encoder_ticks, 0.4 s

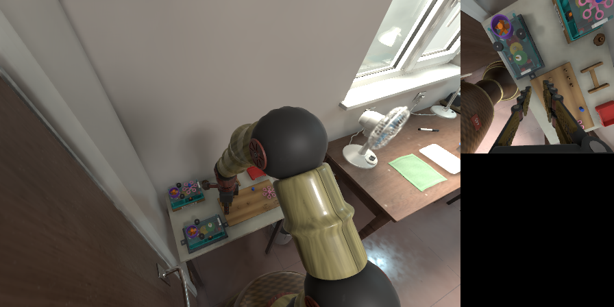R joints -15 8 37 105 1 29 114, 479 119 147, 0 1 -100, 98 -18 -1, 28. Torso joints 267. Camera 54 179 978, 66 -12 -74, -17 -99 0
1883,2143,2472,3243,2058,2382,3344,28,267

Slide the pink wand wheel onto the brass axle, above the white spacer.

2004,2195,2472,3194,2043,2379,3138,28,267
